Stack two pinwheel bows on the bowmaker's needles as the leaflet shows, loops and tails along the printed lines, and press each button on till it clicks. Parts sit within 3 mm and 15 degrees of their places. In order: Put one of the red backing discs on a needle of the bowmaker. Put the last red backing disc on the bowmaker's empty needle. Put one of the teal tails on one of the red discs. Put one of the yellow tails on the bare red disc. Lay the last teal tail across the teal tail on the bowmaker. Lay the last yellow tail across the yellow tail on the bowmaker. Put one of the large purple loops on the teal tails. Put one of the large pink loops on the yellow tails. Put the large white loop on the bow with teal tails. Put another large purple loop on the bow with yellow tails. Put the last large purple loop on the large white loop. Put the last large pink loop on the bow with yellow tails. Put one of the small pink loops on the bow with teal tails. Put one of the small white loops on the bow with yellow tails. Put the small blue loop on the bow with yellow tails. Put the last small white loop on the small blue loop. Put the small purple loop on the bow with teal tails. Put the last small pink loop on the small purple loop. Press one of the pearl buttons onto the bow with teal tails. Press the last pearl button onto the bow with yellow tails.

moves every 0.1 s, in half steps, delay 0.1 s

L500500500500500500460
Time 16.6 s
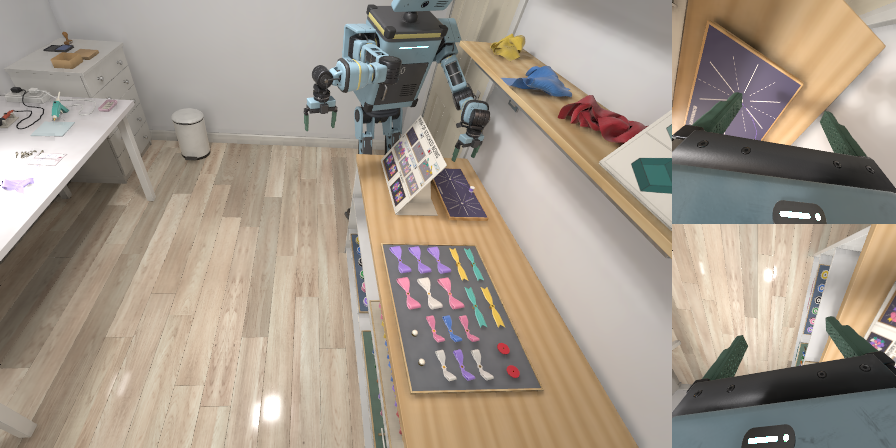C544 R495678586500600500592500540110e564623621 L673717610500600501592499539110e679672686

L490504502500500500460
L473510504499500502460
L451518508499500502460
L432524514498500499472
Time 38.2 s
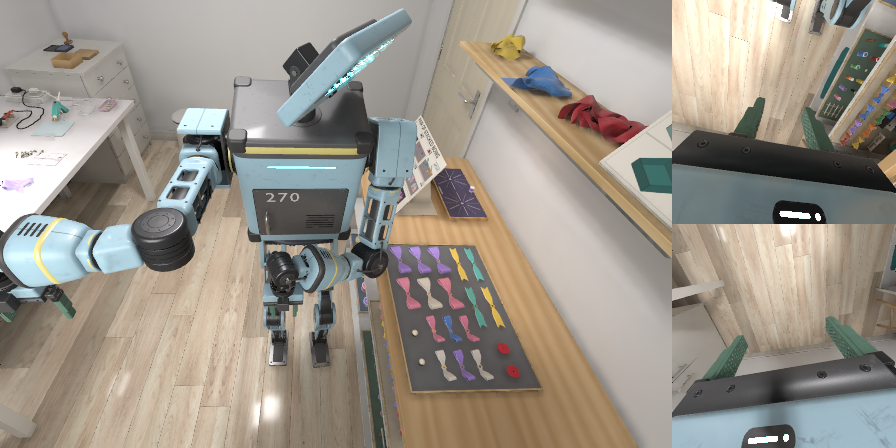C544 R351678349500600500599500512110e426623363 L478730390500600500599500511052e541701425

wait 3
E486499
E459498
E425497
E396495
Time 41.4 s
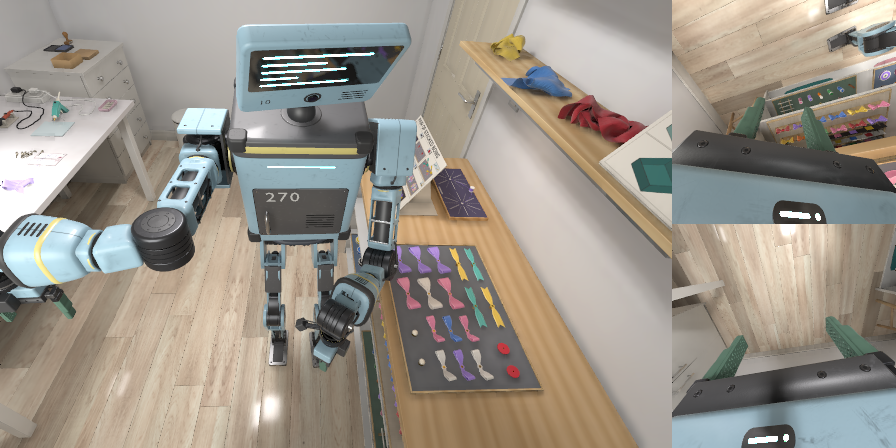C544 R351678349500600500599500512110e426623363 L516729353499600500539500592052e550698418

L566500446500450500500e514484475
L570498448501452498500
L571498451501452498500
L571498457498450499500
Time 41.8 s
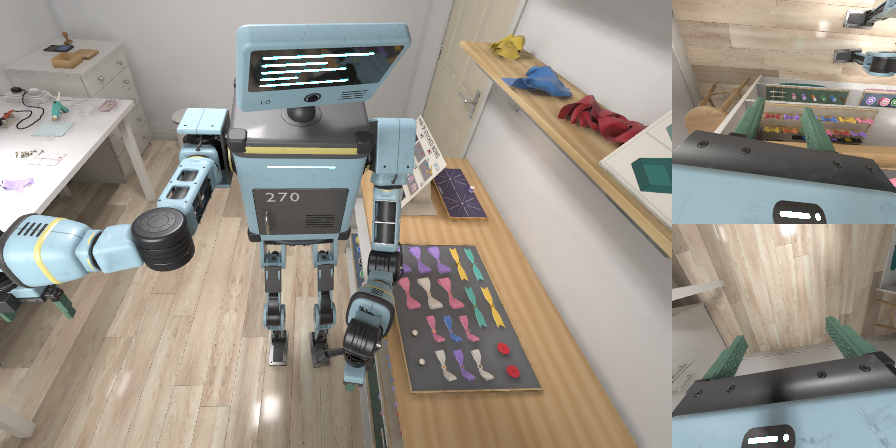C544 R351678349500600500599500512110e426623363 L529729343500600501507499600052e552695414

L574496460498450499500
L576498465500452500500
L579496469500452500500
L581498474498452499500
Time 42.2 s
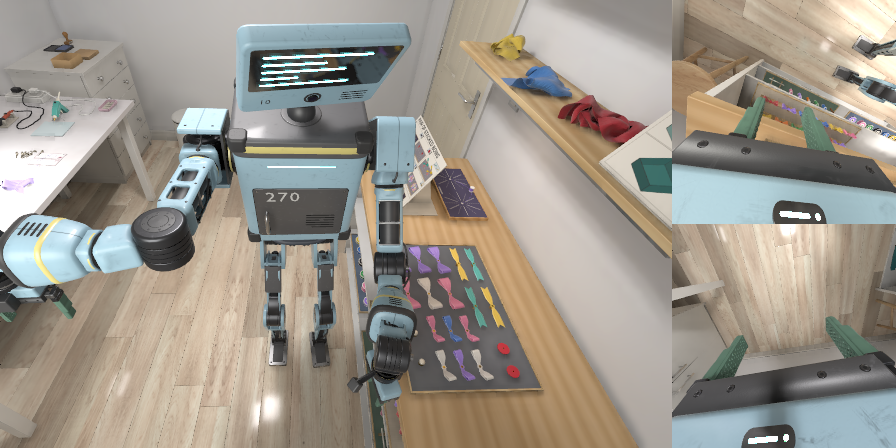C544 R351678349500600500599500512110e426623363 L546728334500600501469499595052e554691409

L583496479498450499500
L585496486500450500500
L583496490500452500500
L583498496501452498500e535488494
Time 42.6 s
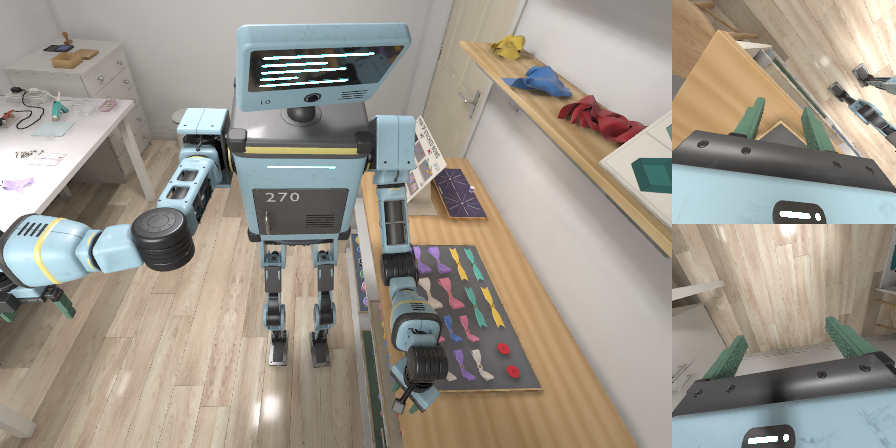C544 R351678349500600500599500512110e426623363 L566728330499600500433499574052e560687405

L585496501501452498500
L585494508500452500500
L584494511498450499500
L584494516500450500500
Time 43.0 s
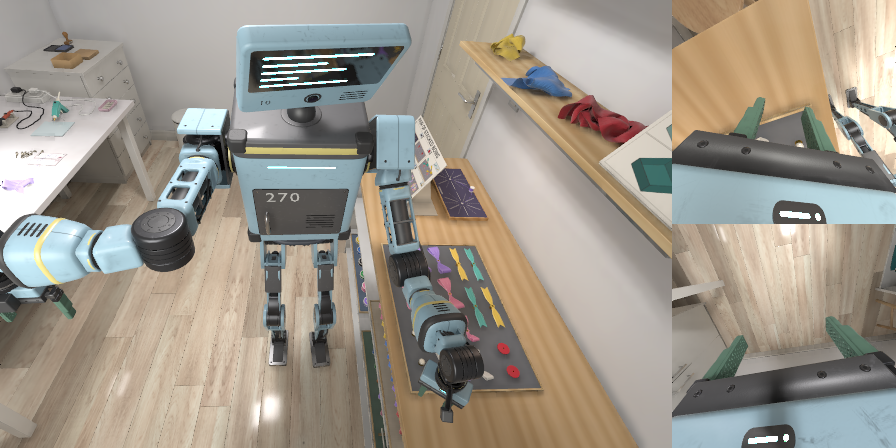C544 R351678349500600500599500512110e426623363 L583726331500600500412500548052e566685405

L583494520500452500500
L583492520501452498500
L581492523501450498500
L582490526500450500500
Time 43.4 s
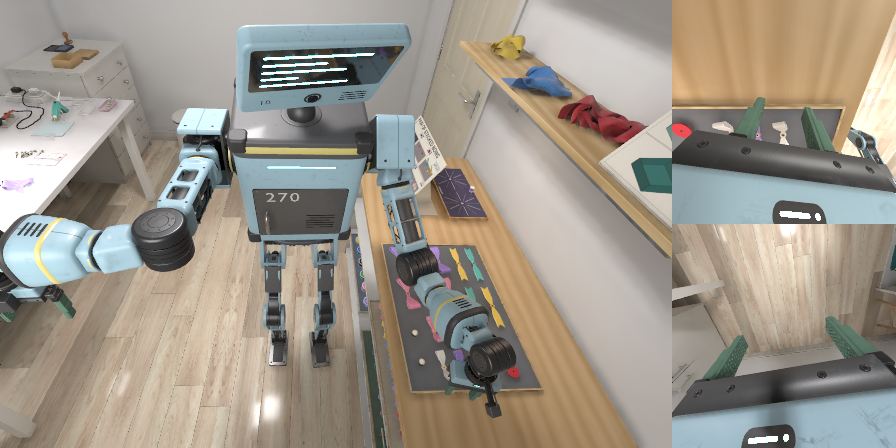C544 R351678349500600500599500512110e426623363 L603725336500600500400500507052e574683406

L582490528500452500500
L580490527500452500500
L579488529500450500500e522484498
L579488533501450498500e511482489
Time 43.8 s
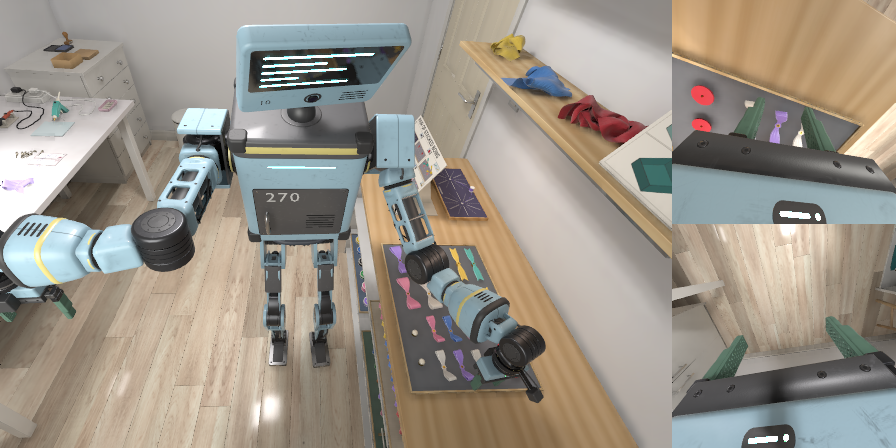C544 R351678349500600500599500512110e426623363 L619723341499600500403499475052e579681406

L575488534501452498500e505480483
L572488535500452500500e507476481
L570488536500454500500e513474484
L562488533501460498500e513472484
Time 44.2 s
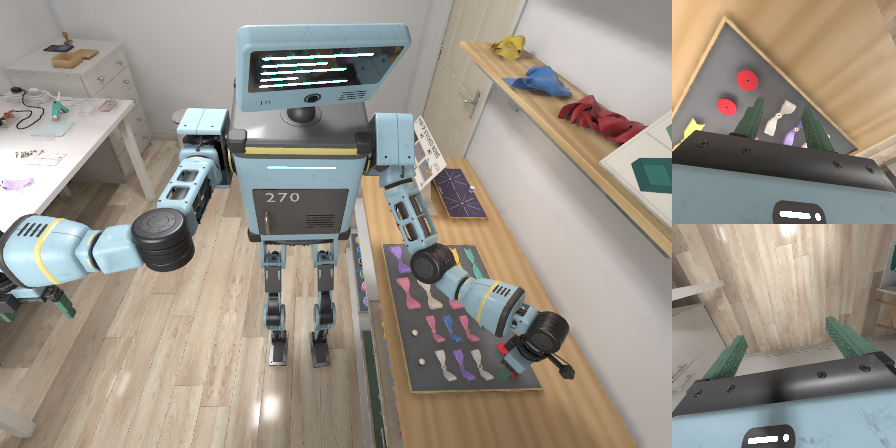C544 R351679349500600500599500512110e426623363 L637719349499600499422499437052e582675402

L551490529503466499500e506468479
L537492521503474499500e502470477
L525494514501482498500e498476482
L514496508501490498500e498484488
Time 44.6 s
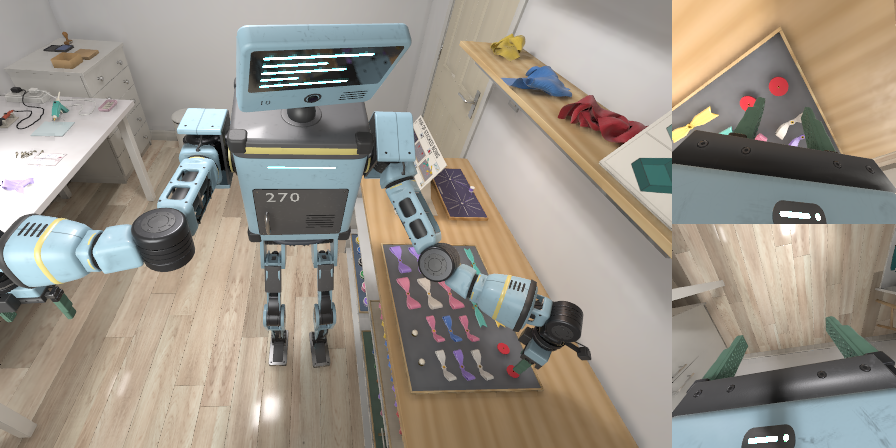C544 R351678349500600500599500512110e426623363 L646718355500600500437500422052e583668398

L507498503e500490494
Le499498497
L500498500500500500500
hold
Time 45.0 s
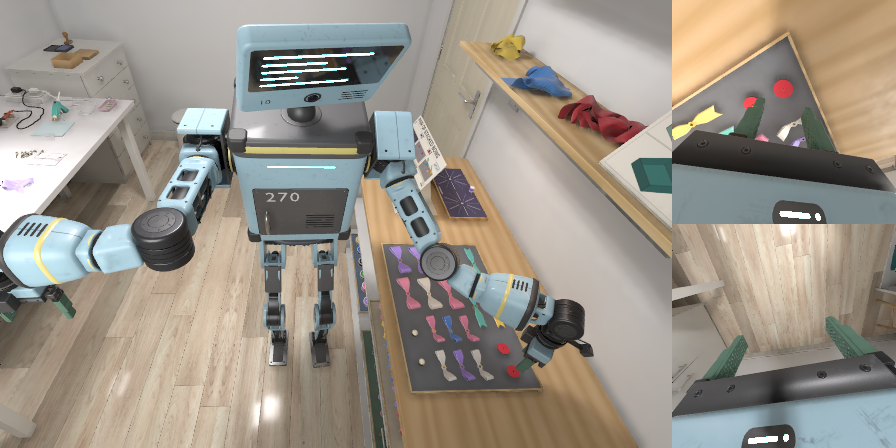C544 R351679349500600500599500512110e426623363 L647718355500600500438500421052e583667398

hold
hold
Le494490489
Le485478477
L499500497e484472474
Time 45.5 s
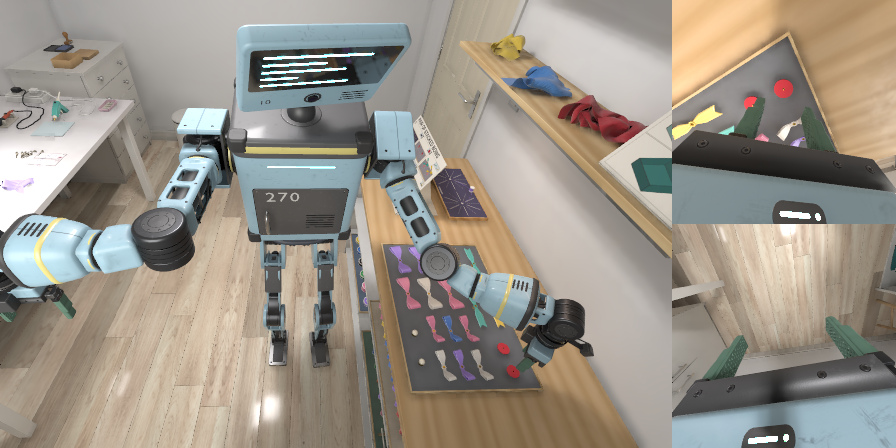C544 R351678349500600500599500512110e426623363 L648717355500600500438500421052e582665395

Le486470475
Le487468478
Le489466479
Le491464479
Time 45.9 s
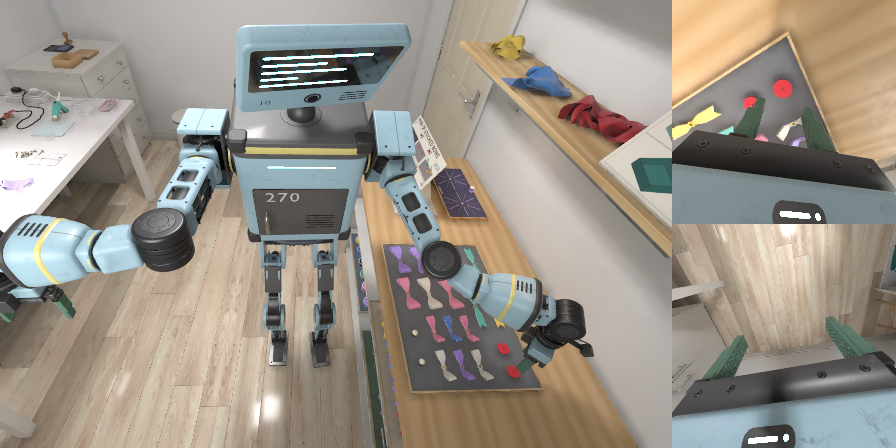C544 R351678349500600500599500512110e426623363 L647717355500600500439500421052e579658390

Le494462483
L498500499e496462483
Le499460487
Le503460488
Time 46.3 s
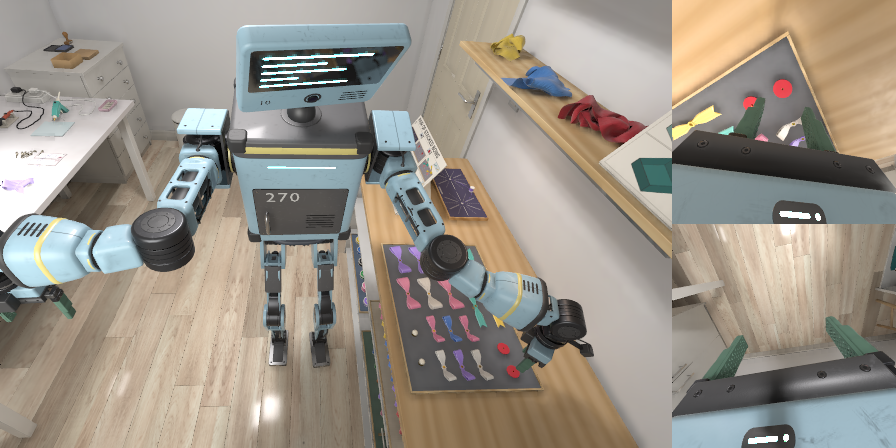C544 R351678349500600500599500512110e426623363 L647718355500600500439500421052e578650387

L501498498e504458491
Le507460492
Le509460495
L500498500e510460497
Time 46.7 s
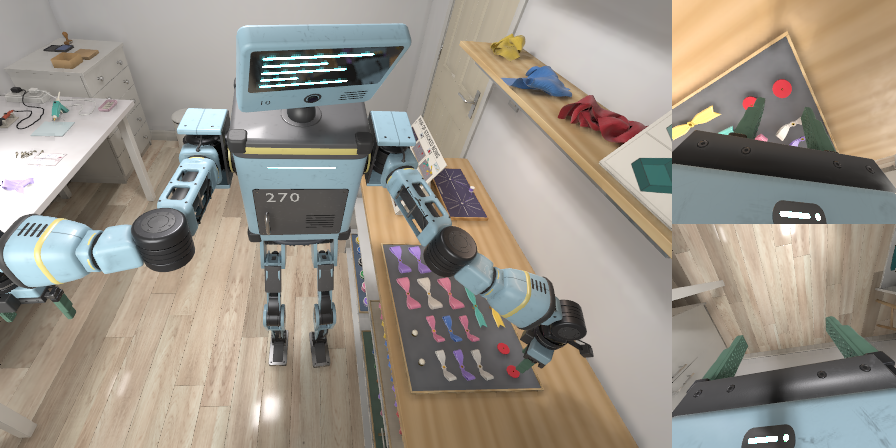C544 R351679349500600500599500512110e426623363 L647718355500600500439500421052e580641385

L500498500e513460501
L501498498e512470503
Le506486502
hold
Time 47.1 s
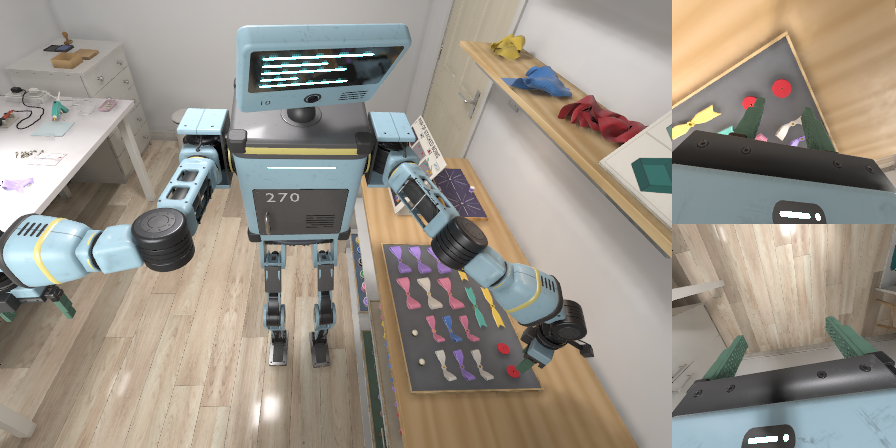C544 R351678349500600500599500512110e426623363 L647717355500600500439500421052e582635385

hold
R500504500 L499504502e494512498
R500520500502500501500e501528492 L499524508502500501500e480564490
R500538500504500500500e503556482 L501544509504500500500e470614484
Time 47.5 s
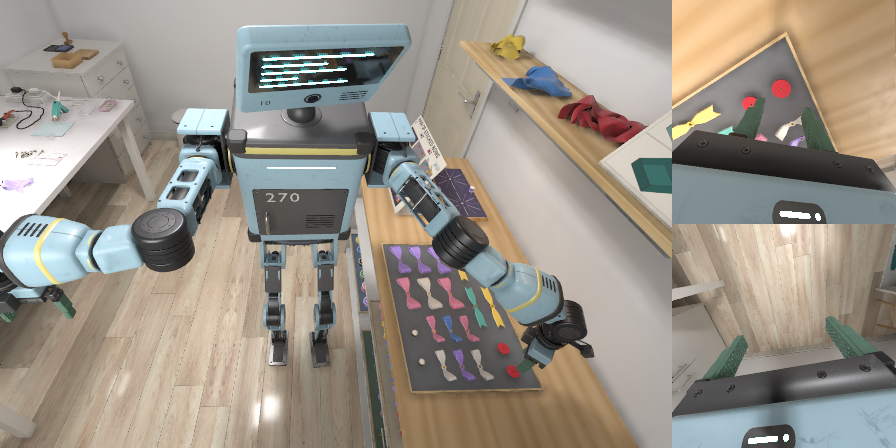C544 R351679349500600500599500512110e426625362 L647718355500600500439500421052e580640384

R500546500e503570475 L499552504e471630482
R501532498498500499500e503558475 L498534495e475612486
R500514500496500500500e502538484 L501510492496500500500e487582495
R500498500496500500500e500514494 L501494492496500500500e497548503
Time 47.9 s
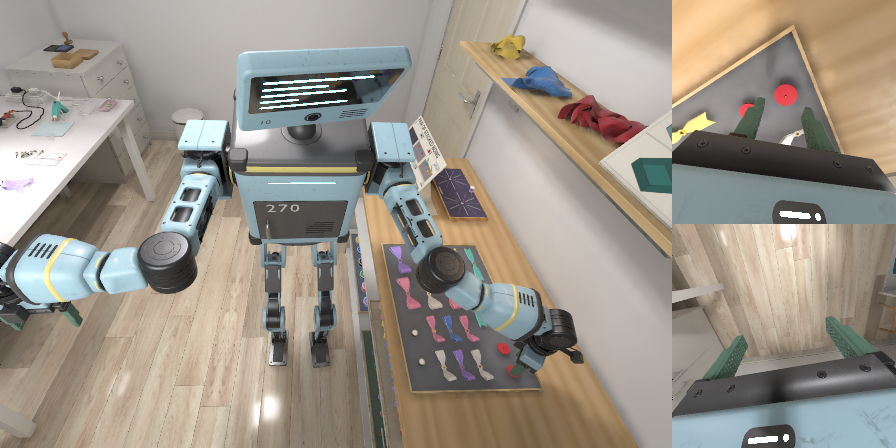C544 R351688349500600502599500512110e427636358 L647727356500600503439502421052e576661382

L501490496496500500500e502518507
R500500500
hold
hold
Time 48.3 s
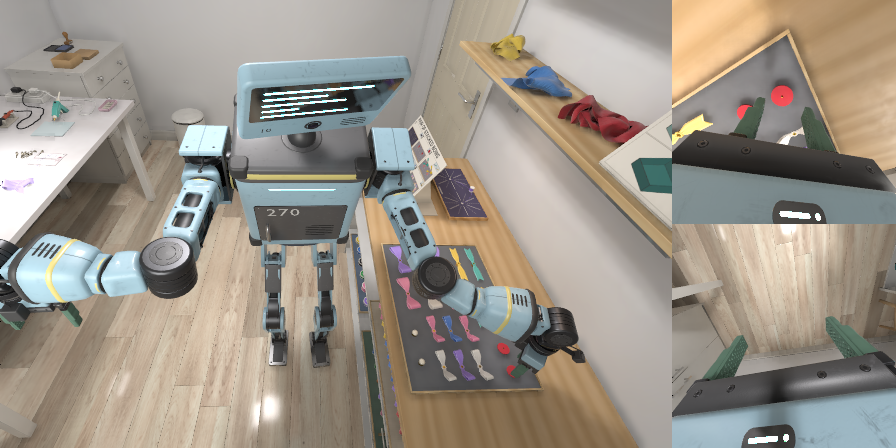C544 R351687349500600500599500512110e427638357 L647726355500600500439500421052e575667383

hold
Le499480491
Le498460484
Le500454483
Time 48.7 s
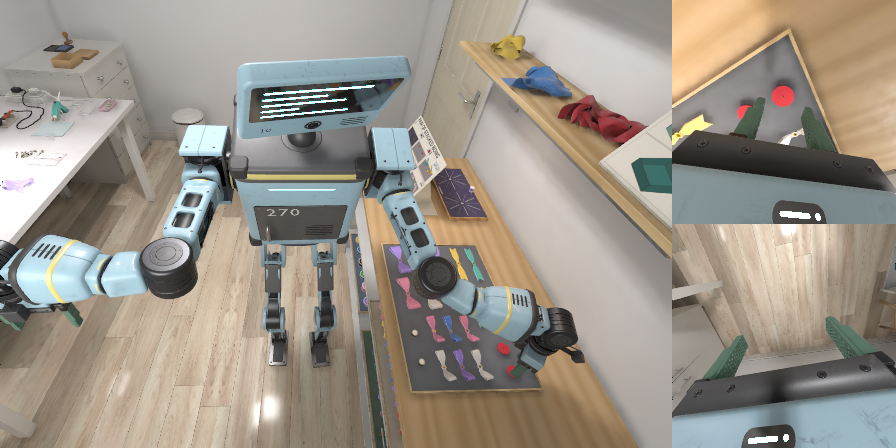C544 R351687349500600500599500512110e427638357 L648726355500600500439500421052e575665382

Le501454486
L498500499e504454489
Le507454492
L501500498e511454494
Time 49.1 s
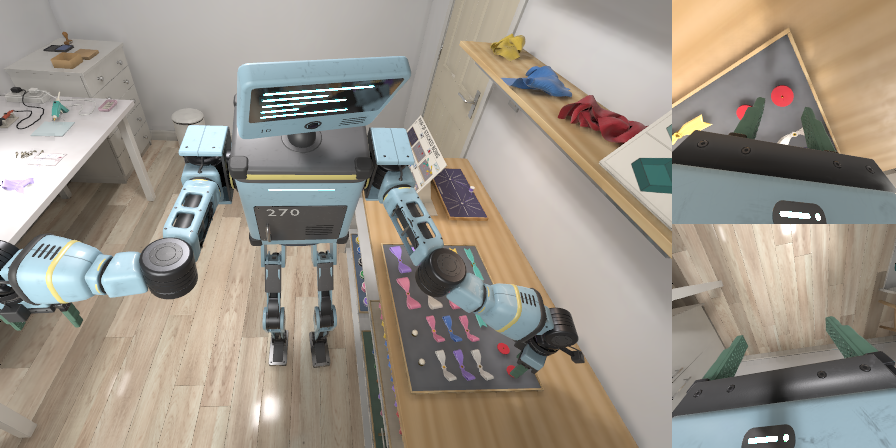C544 R351687349500600500599500512110e427638357 L647726355500600500439500421052e576655379

Le512456496
Le513456499
L501496498e516454502
Le519458505
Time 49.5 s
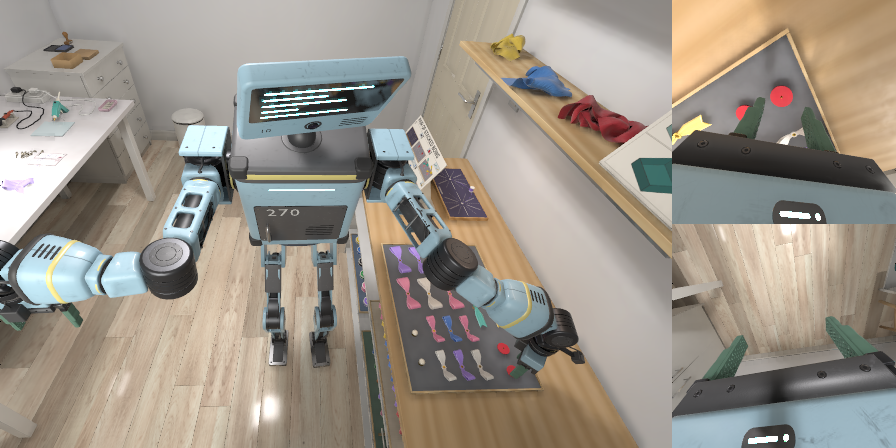C544 R351687349500600500599500512110e427638357 L648726355500600500439500421052e578645378

L498498499500502500500e517464505
Le509478504
hold
hold
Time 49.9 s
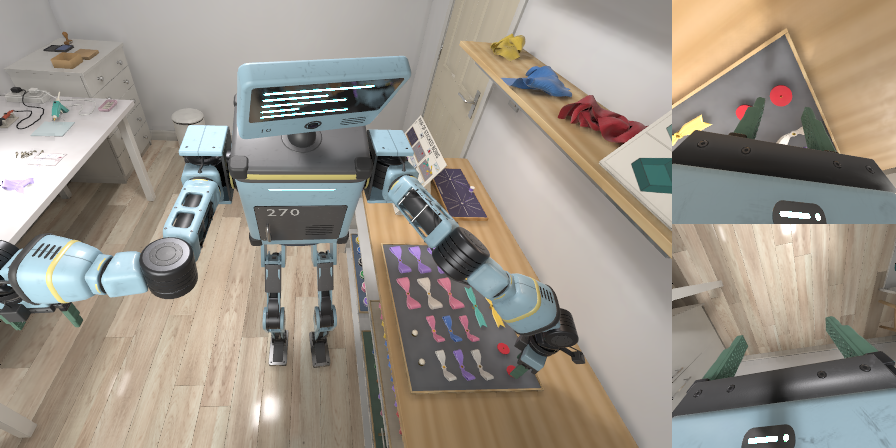C544 R351687349500600500599500512110e427638357 L647726355500600500438500421052e582638379

hold
L504512501
L507526503
L507534505e505538504
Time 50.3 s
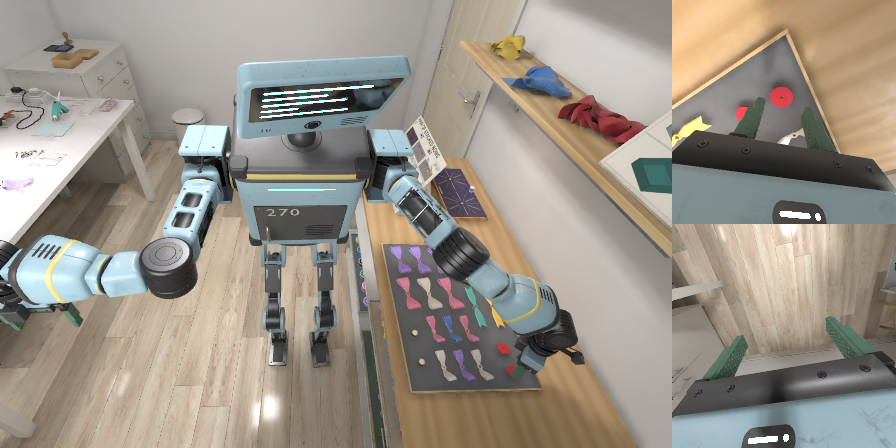C544 R351688349500600500599500512110e427638357 L648728355500600500438500421052e582639379

L503534503
L500528500
L500520500
L500512500
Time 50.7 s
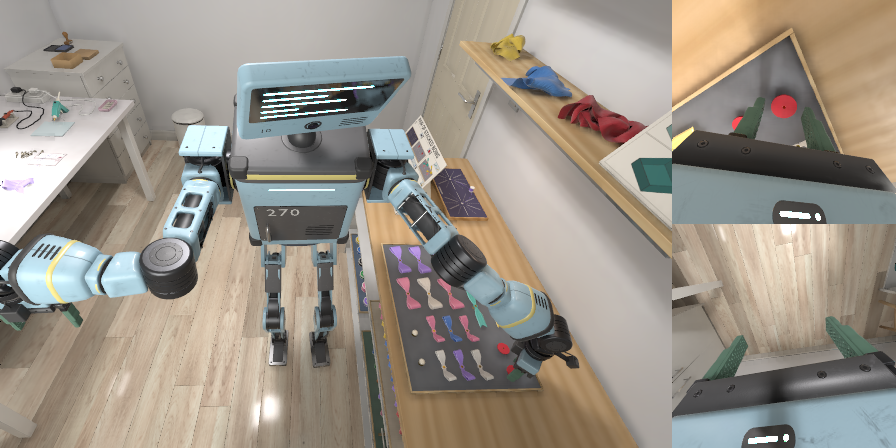C544 R351687349500600500599500512110e427638357 L649734356500600500438500421052e583646380

hold
hold
L500500500500500500460
L500500500500500500460
L500500500500500500460
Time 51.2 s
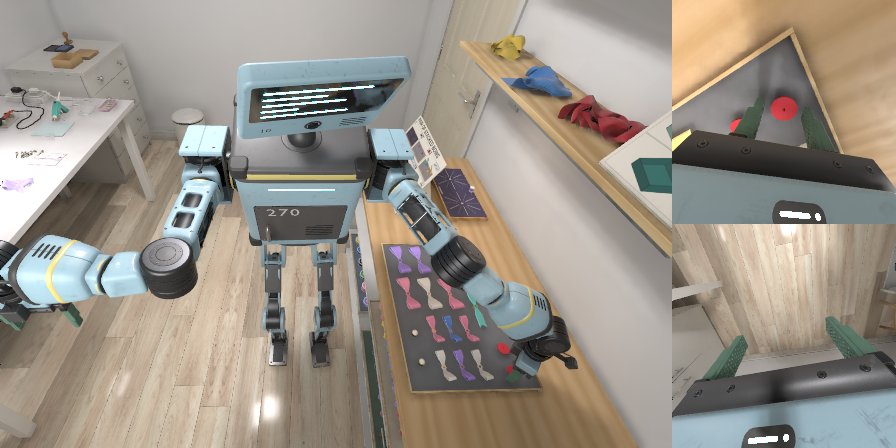C544 R351687349500600500599500512110e427638357 L649735356500600500438500421048e584647380

L500500500500500500465
hold
hold
L500482500
L499462502
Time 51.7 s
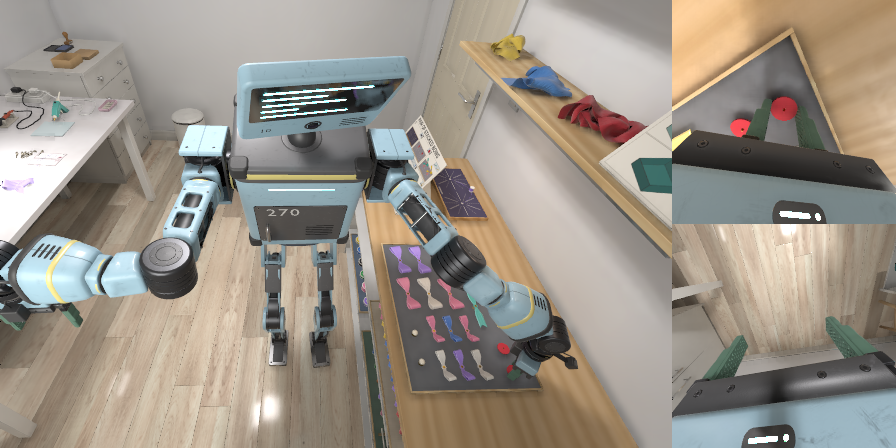C544 R351688349500600500599500512110e427638357 L649735356500600500439500421035e584647380

L500442511
R500500500 L504432529e487444490
L506440556e491440494
L509460581502500501500e494450500
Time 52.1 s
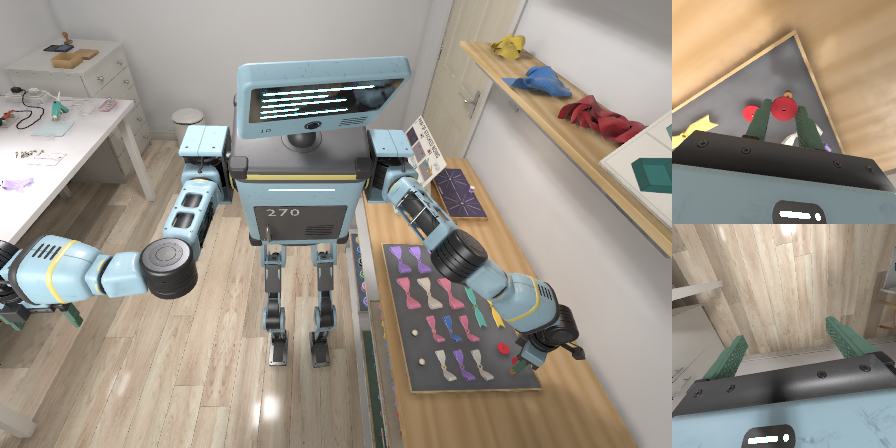C544 R351688349500600500599500512110e427638357 L649724359500600499439500421035e581638378

L511480599e505462504
L510492605e514472508
L510500607e519476512
L512500606e526482515
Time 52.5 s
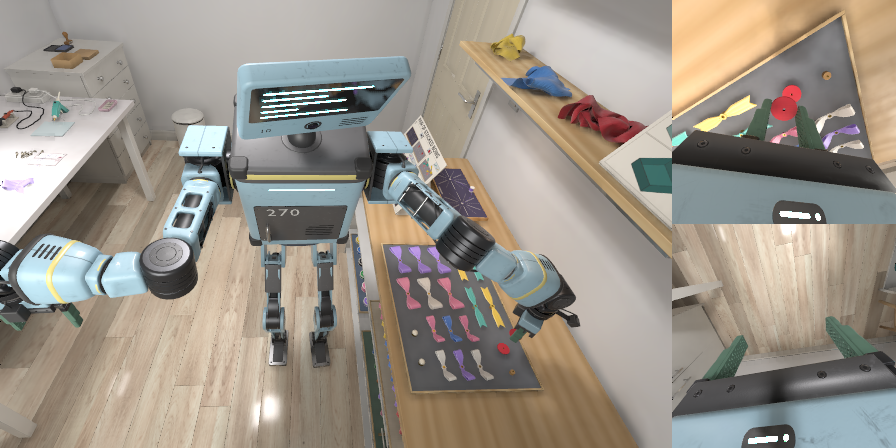C544 R351687349500600500599500512110e427638357 L651718382500600500439500421035e583627380

L511500608e533484519
L510500607e538484524
L508500604e541484527
L508502606
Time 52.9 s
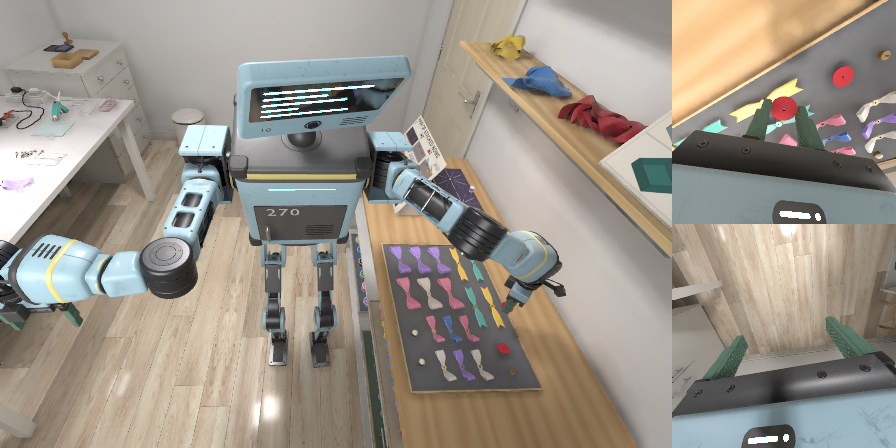C544 R351687349500600500599500512110e427638357 L653718402500600500439500421035e589624383

L510500607
L508500606
L508500606e550494541
L508500606e553494546
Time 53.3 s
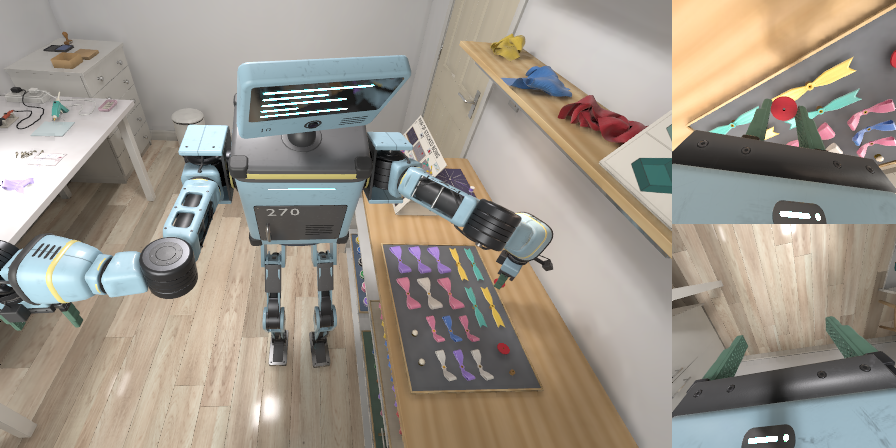C544 R351687349500600500599500512110e427638357 L655718426500600500439500421035e599623390

L508500606e553500551
L506500605
L506498605
L505500607
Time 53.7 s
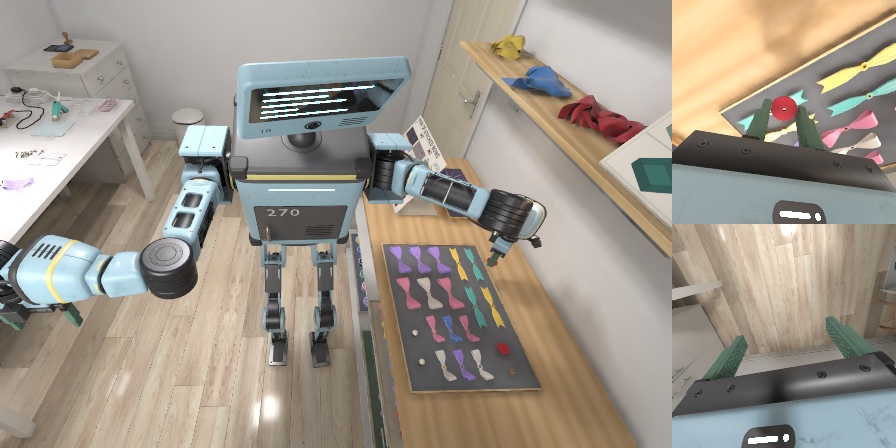C544 R351687349500600500599500512110e427638357 L656718449500600500439500421035e610623401

L507500608
L507500608e545510571
L505500607
L504500605
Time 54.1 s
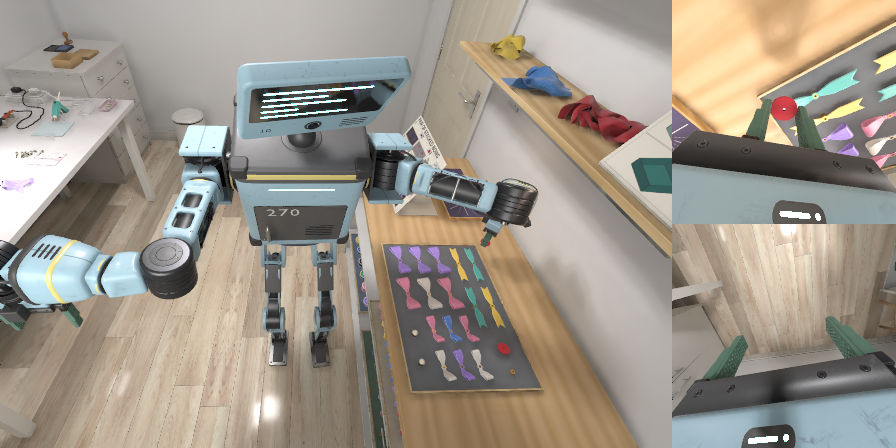C544 R351688349500600500599500512110e427638357 L657718476500600500439500421035e623627420

L504500605
L505500607
L505500607
L503500607
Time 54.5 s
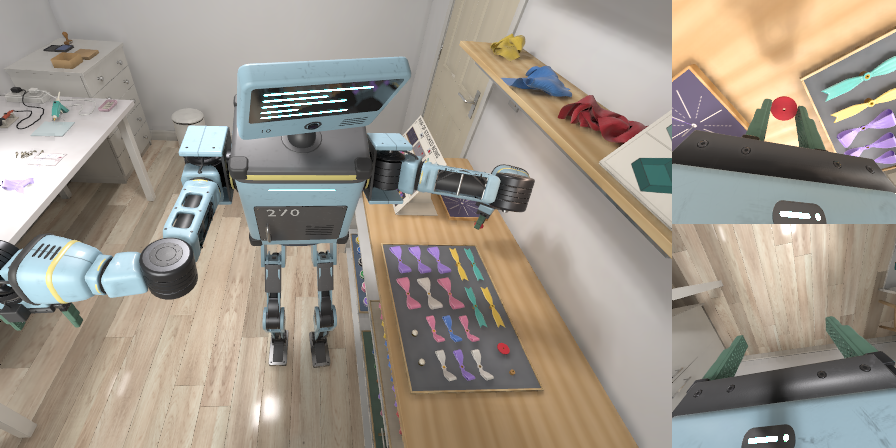C544 R351687349500600500599500512110e427638357 L658718499500600500439500421035e629632437

L503500607
L501500606
L501500608
L503500607
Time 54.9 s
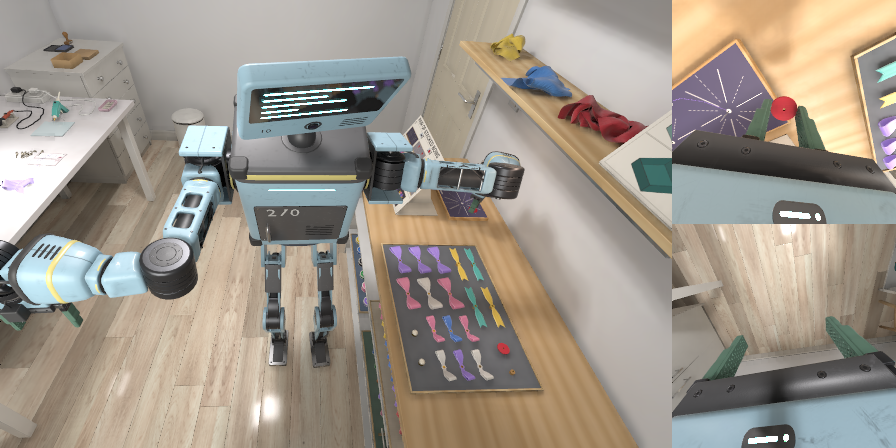C544 R351687349500600500599500512110e427638357 L658718522499600500438500421035e631636458

L504502600
L502508589501500498500
L500516565
L500522539
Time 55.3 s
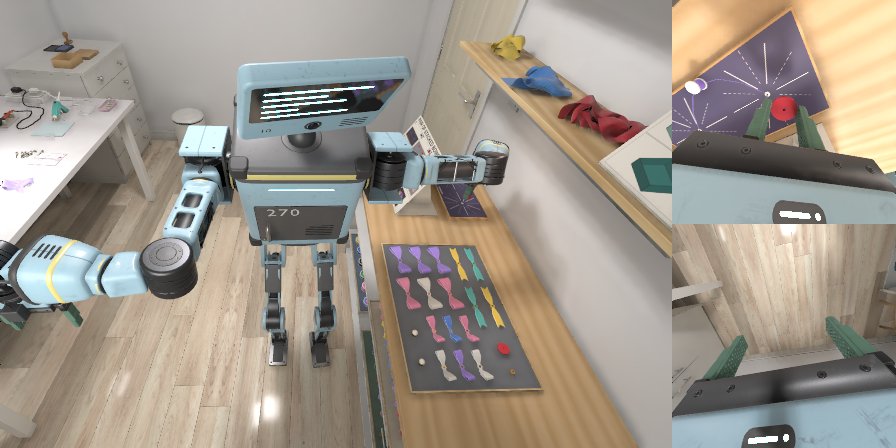C544 R351687349500600500599500512110e427638357 L659719543499600500439500421035e628640478

L502522518
L502520505
L500512500
L501504498
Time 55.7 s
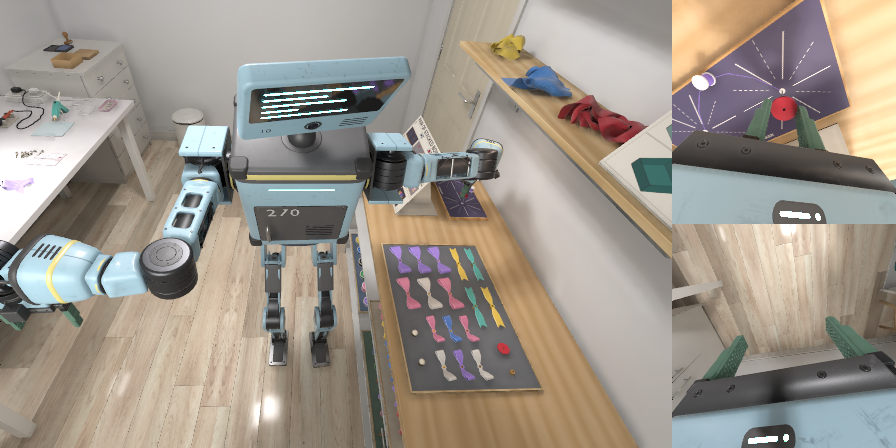C544 R351687349500600500599500512110e427638357 L659724547500600500438500421035e627642482

hold
hold
hold
L502500501
L506502500
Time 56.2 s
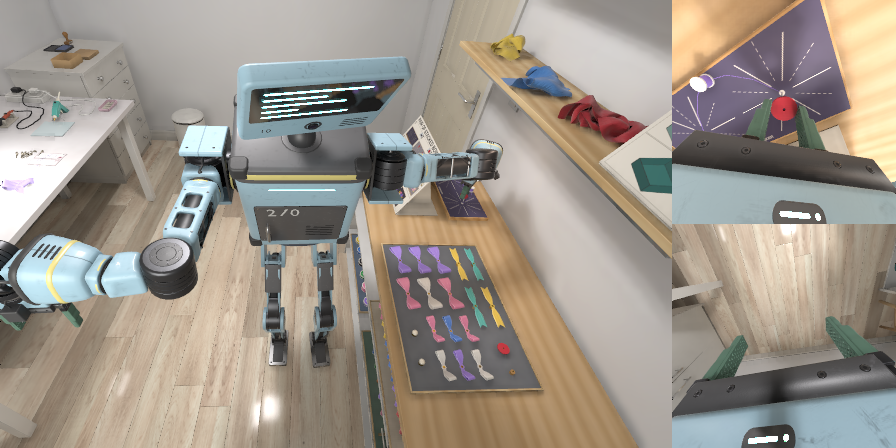C544 R351687349500600500599500512110e427638357 L659724546500600500438500421035e627642482

L508506501
L506508500
L504508500
L503510499
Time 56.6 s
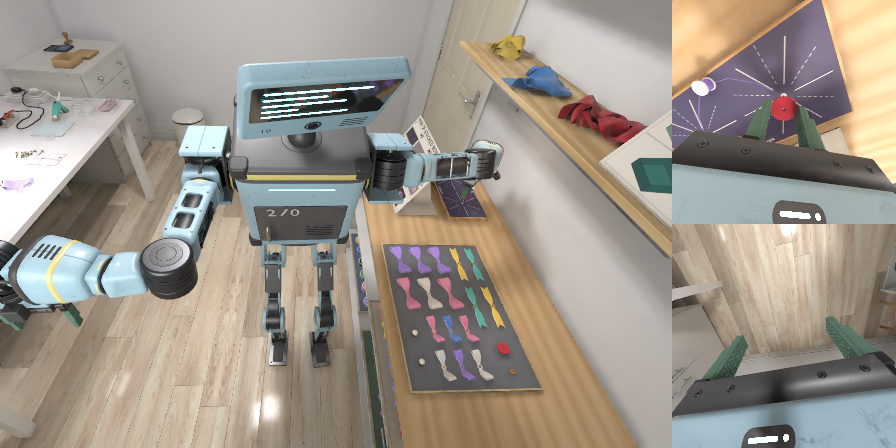C544 R351687349500600500599500512110e427638357 L660725547500600500438500421035e626643483

L500512500
L500512500
L500512500
L500512500
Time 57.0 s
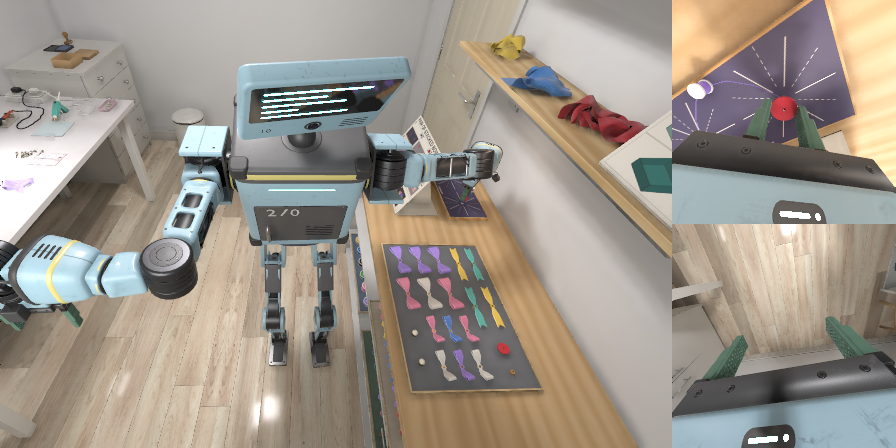C544 R351687349500600500599500512110e427638357 L661728546500600500438500421035e626644484

L500510500
L500510500
L500512500
L500512500
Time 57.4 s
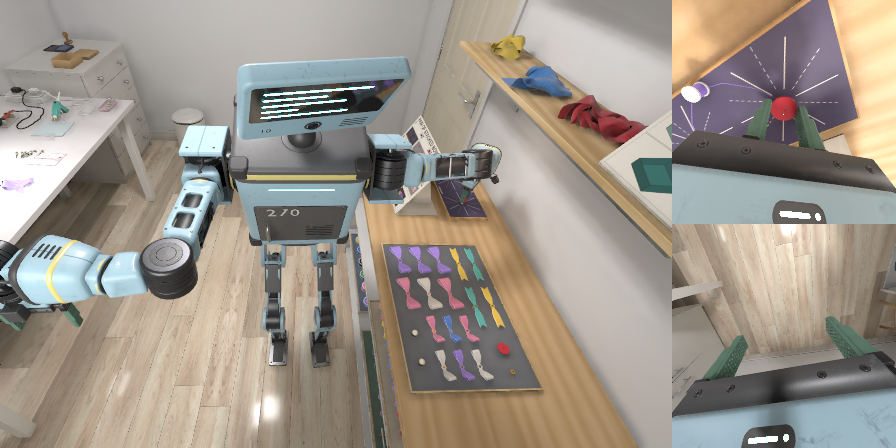C544 R351687349500600500599500512110e427638357 L660730546500600500438500421035e625644485

L501510498
L500510500
L500512500
L500512500
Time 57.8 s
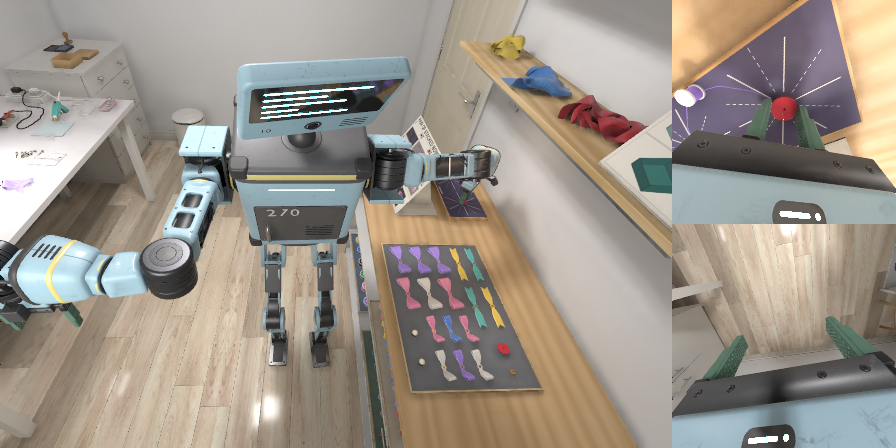C544 R351687349500600500599500512110e427638357 L660733546500600500438500421035e625646486

L502508501
L499504502
hold
L500500500
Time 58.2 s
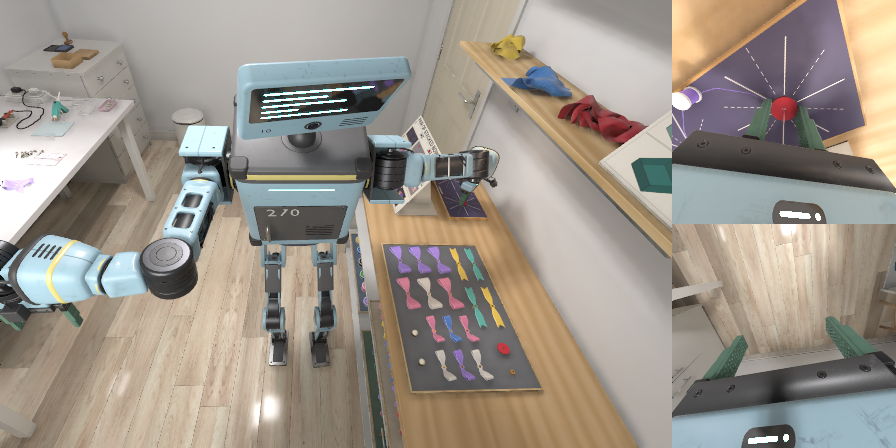C544 R351687349500600500599500512110e427638357 L660735547500600500438500421035e624646487

hold
hold
L500500500500500500510
L500500500500500500507
hold
